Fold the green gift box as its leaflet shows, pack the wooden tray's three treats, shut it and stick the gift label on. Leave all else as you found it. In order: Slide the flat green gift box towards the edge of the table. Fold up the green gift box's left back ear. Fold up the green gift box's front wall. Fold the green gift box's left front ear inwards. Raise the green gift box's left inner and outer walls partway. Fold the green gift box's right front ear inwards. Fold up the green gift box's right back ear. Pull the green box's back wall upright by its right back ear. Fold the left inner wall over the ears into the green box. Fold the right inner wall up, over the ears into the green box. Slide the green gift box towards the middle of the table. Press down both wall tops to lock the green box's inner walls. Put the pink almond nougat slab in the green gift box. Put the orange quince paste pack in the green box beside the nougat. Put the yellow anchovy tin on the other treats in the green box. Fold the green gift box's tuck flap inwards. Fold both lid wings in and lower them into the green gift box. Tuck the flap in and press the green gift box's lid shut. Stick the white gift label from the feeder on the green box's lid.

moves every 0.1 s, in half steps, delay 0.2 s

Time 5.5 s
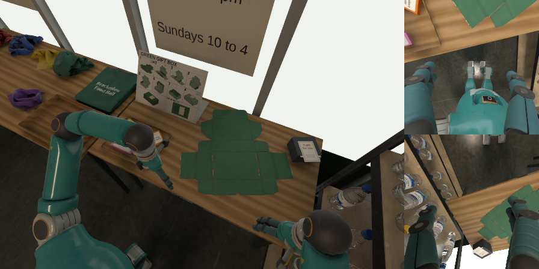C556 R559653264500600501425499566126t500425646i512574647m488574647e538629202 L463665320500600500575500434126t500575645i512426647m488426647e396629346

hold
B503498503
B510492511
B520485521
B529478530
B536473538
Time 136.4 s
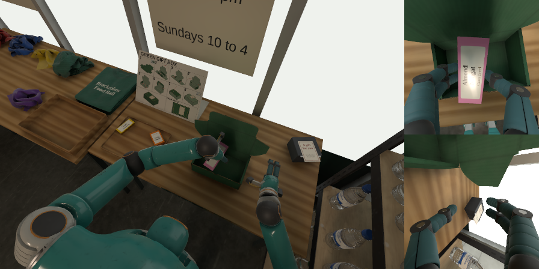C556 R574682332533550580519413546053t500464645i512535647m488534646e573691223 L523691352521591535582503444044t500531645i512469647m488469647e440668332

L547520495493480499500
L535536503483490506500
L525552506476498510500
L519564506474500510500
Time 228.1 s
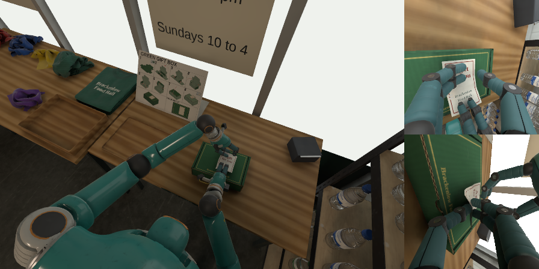C556 R530698341531551580518414548000t500493645i512506646m488505646e532707234 L538696357551586494579451462019t500518646i512482647m488482647e444669329

L500530500
L500520500
hold
Lm500494503
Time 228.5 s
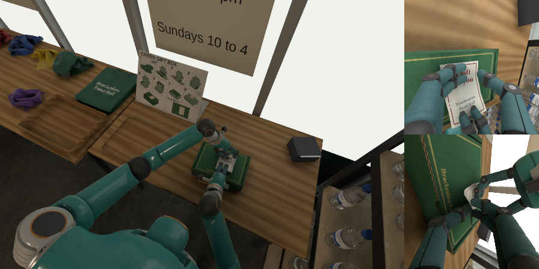C556 R529698341531551580518414548000t500493645i512506646m488505646e532707234 L538701357551586494578451462017t500518646i512483646m488486645e444671328

Lm500493503
Lm500491503
Rm500492496
Rt500506497i500496498m500494497 Li500497502m500489504
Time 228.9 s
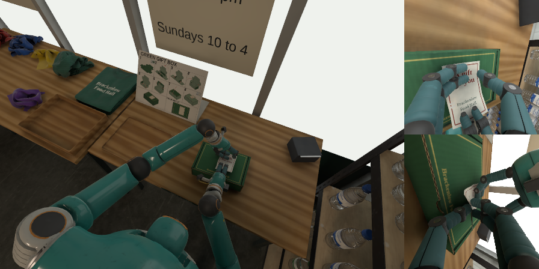C556 R529699341531551580518414548000t500493645i512506646m488506646e532707234 L538701357551586494579451462015t500518646i512484646m488488645e444671328

Rt500502499i500499499m500498499 Lm500488504
Rt500499500i500501500m500501500 Li500496502
Rt500498500i500502500m500502500 Lm500487505
Rt500497500i500504500m500503500 Lm500486505
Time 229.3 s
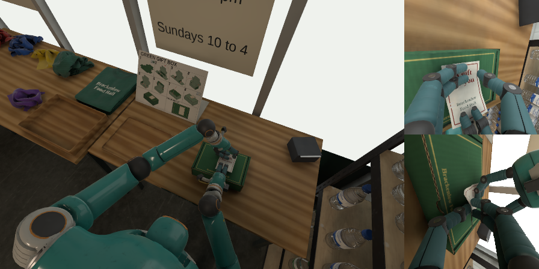C556 R529698341531551580518414548000t500492645i512506646m488506646e532707234 L538701357551586494579451462015t500518646i512484646m488487645e444671328

Rt500496500i500505500m500505500 Lm500486505
Rt500492500i500507500m500508500 Li500496501m500485504
Rt500491501i500506501 Lm500485504
Rt500492501 Lm500484505
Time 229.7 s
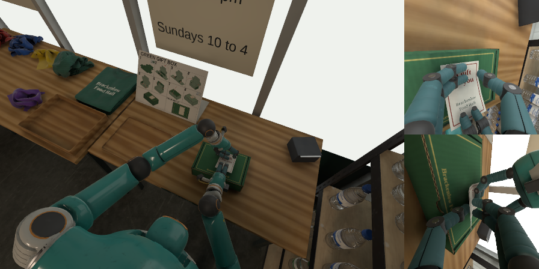C556 R529698341531551580518414548002t500489645i512509646m488509646e532707234 L538701357551586494578451462016t500518646i512483647m488486646e444671328

Rt500494501i500503501
Rt500497500 Lm500483505
hold
Lm500482504
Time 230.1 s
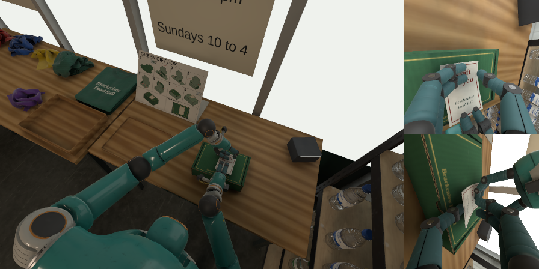C556 R529698341531551580518414548018t500480646i512515646m488515646e532707234 L538701357551586494578451462017t500518646i512482647m488485646e444671328

Rt500501500 Li500498500
Rt500502500
R500500500t500503500 Lm500481504
R499500494
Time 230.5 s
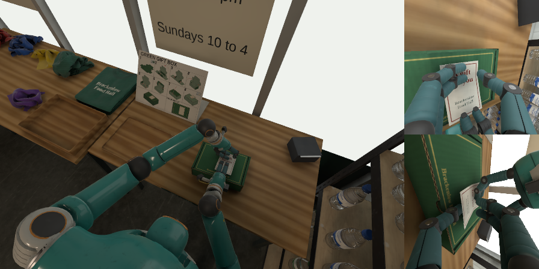C556 R529698341531551580518414548020t500478646i512516647m488515646e532707234 L538701357551586494578451462018t500518646i512482647m488485646e444671328

R496498487t500503500 Lm500480505
R493496481t500503499 Li500499500
R490496476
R490498476 Li500500501m500479505
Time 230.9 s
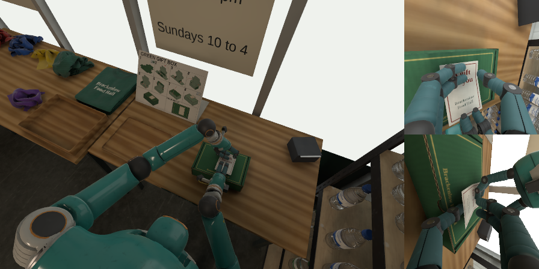C556 R529698340531551580518414548018t500480647i512516647m488515646e532707233 L539701357551586493578451462018t500518646i512481647m488485646e444671328

R491498478t500503498
R491498478 Li500501500m500478505
R492498479
R495500485 Li500501499
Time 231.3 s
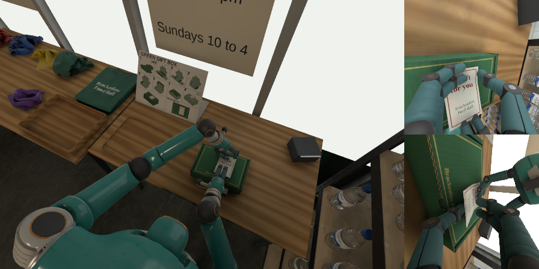C556 R528698336531551580518414548017t500482646i512516647m488515646e531708230 L539700357551586493578450463018t500518646i512481647m488485646e445671328

Lm500477505
hold
Lm500477505
Rt500500499
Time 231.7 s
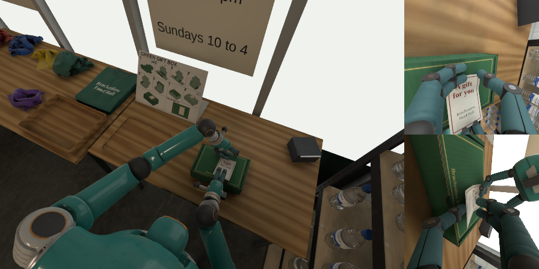C556 R526698333531551580518414548015t500483645i512516647m488515646e531709228 L539700357551586494578450462018t500518646i512483646m488484646e445671328

R502500504503500501500 Lm500476505
R504502509508502498500t500499501 L496518502
R505502511507502496500
Lm500476505
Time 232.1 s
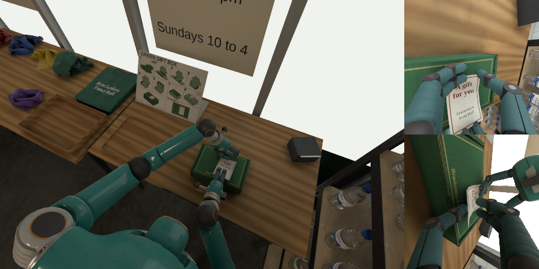C556 R526698333531551581518414547014t500484644i512516647m488515646e531709228 L539700357551586494578450462018t500518646i512483646m488484646e445671328

R501500502502500499500 Lm500475505
R501502502
hold
hold
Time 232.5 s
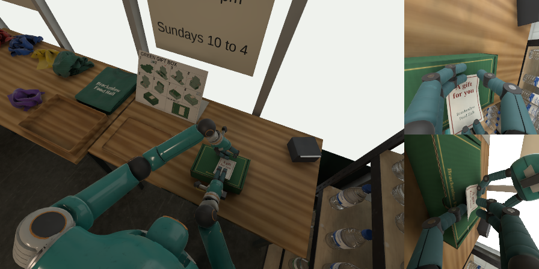C556 R527698334532547582517412544015t500483645i512516647m488515646e531709227 L539700357551586494578450462018t500518646i512483646m488484646e445671328

Lm500474504
Rt500505500i500495500m500496500
hold
Rt500505500i500495500m500496500
